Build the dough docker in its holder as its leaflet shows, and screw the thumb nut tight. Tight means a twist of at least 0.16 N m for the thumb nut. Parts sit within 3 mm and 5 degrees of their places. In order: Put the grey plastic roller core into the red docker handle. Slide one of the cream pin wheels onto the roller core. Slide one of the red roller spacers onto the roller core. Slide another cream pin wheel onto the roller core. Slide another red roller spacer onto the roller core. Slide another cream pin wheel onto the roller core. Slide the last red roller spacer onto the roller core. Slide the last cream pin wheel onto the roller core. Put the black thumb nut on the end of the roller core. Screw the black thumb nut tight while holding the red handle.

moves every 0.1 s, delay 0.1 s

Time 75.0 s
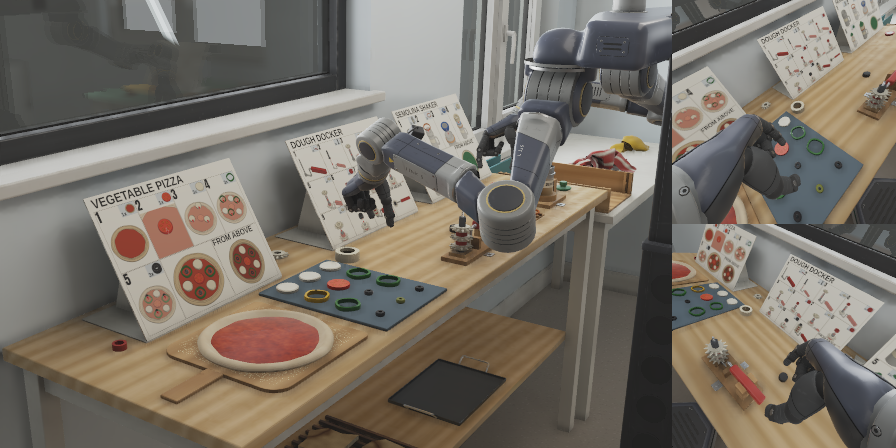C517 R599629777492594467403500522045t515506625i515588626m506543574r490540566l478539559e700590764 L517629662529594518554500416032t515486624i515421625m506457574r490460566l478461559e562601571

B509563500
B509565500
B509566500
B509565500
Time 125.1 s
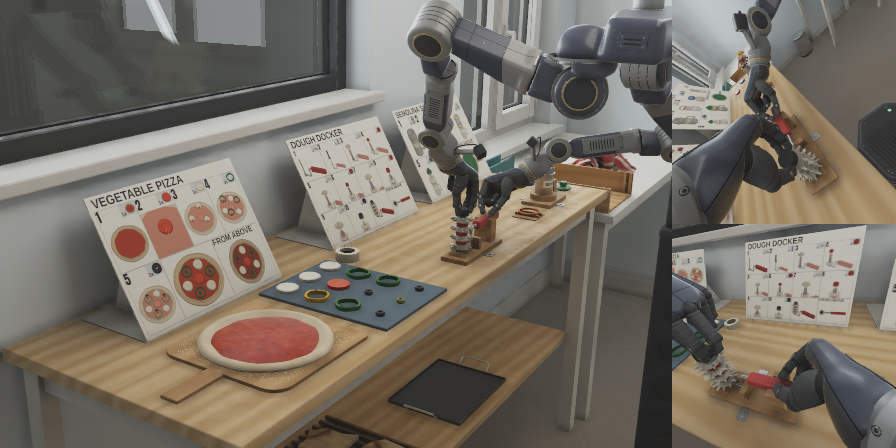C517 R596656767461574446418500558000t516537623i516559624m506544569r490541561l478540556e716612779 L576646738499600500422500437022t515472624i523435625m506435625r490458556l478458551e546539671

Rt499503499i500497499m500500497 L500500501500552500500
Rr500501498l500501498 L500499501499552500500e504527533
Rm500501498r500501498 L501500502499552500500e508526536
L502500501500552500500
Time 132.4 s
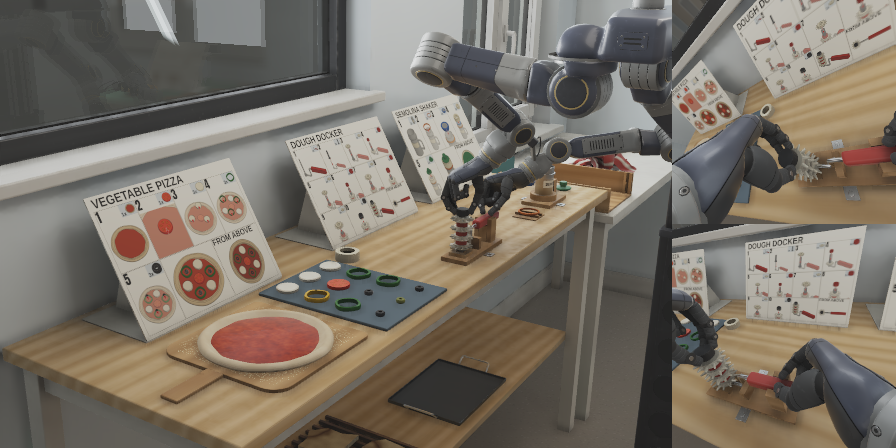C517 R596656767461574446418500558000t516538623i516559624m507545565r490542558l478541552e716612779 L576646738500600500594500467022t514472624i524435626m506434625r490459558l479460553e551550690

L501499500500552500500
L501499500500553500500m500507498r499499499l500499499e495476464
L501499500501553500500
L501499500501552499500
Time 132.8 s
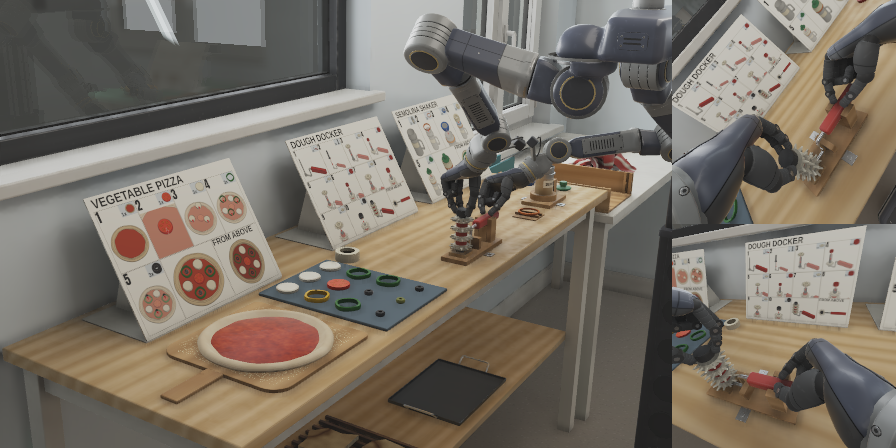C517 R596656767461574446418500558000t516538623i516559624m507545565r490542558l478541552e716612779 L575646738499600499541500409022t515472624i524436625m506435625r490458556l478459551e547540675

L501499500500552499500
L501499500500553499500
L502499501500553499500e500504507
L502499501500552499500e494520505
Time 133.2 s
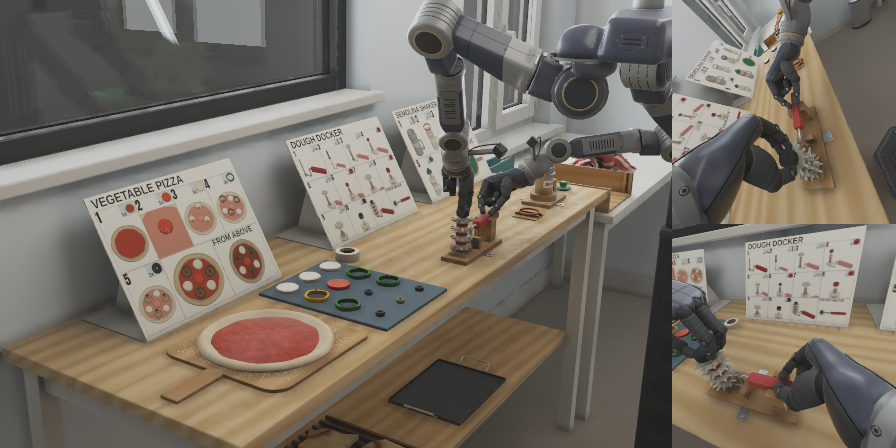C517 R596656767461574446418500558000t516538623i516559624m507545565r490542558l478541552e716612779 L575646738499600500463500407022t516472624i524435625m506435625r490458556l478458551e548533671

L502500500500552499500e490534504
L501500500500552500500e491541509
L500500500500552500500
L501499500499552500500e506526535
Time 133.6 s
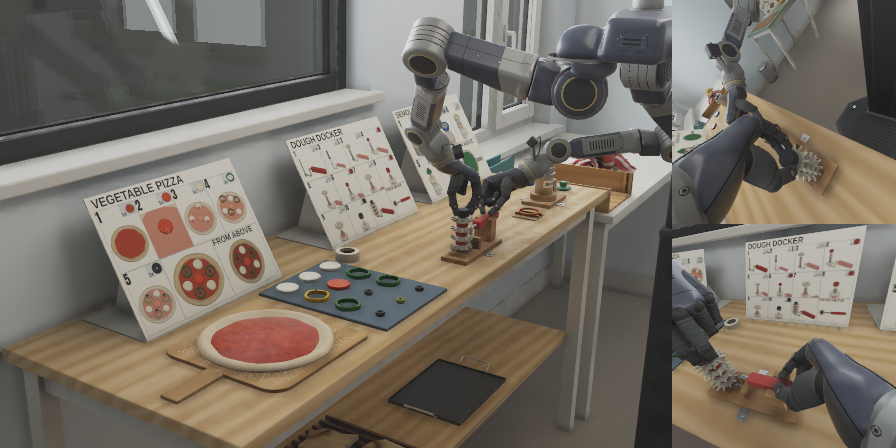C517 R596656767461574446418500558000t516538623i516559624m507545565r490542558l478541552e716612779 L575646738500600501407500462022t517472624i524435625m506435625r490458556l478458551e545545673

L502499500499552500500t500485496i499508498m500506498r500499500e511521539
L502500500499552500500
L502500500500552500500
L502499500500552501500
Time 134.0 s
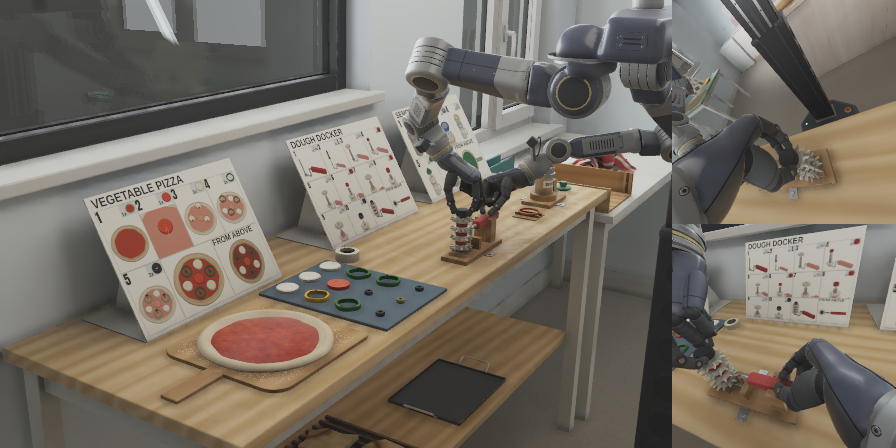C517 R596656767461574445418500558000t516538623i516559624m507545565r490542558l478541552e716612779 L575646738500600500408500540022t516472624i524435626m506435625r490457556l478458551e549554688

L501499500500553501500
L501500500500553500500t499486496m500505498
L502500499500544500500
L502499499500523501500
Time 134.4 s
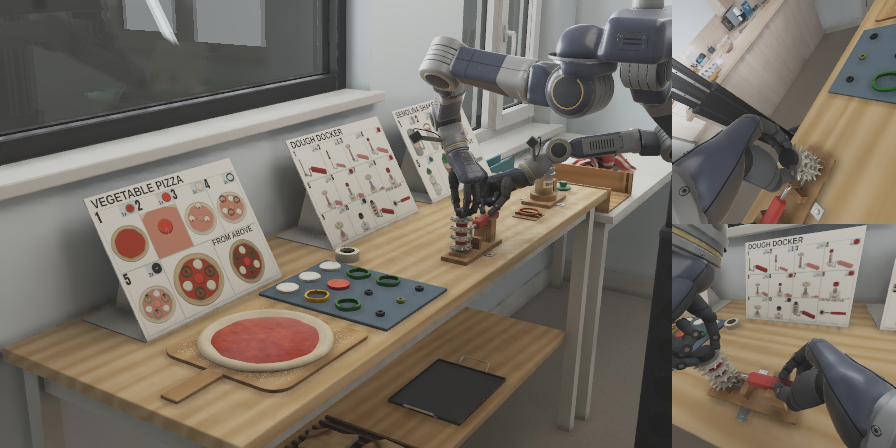C517 R596656767461574445418500558000t516538623i516559624m507545565r490542558l478541552e716612779 L575646738500600501465500594022t516472624i524435626m506435625r490457556l478458551e558554702

L501499499500507501500
hold
hold
hold
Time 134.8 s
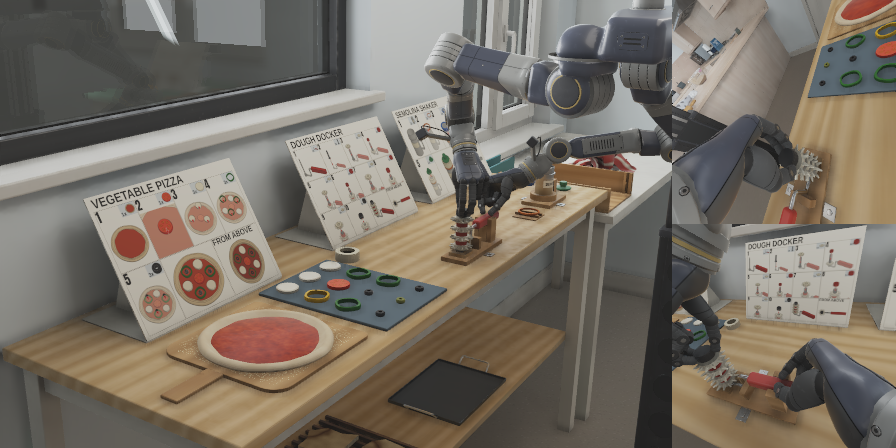C517 R596656767461574445418500558000t516538623i516559624m507545565r490542558l478541552e716612779 L575646738499600500485500599022t515472624i524435626m506434625r490457556l478458551e561553705

hold
L502499499
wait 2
Lt501488497i499507498
Lt500495499i499503499m500502499
Lt500501500i500499500m500499500
Lt500502500i500498500m500498500
Lt500503500i500497500m500497500
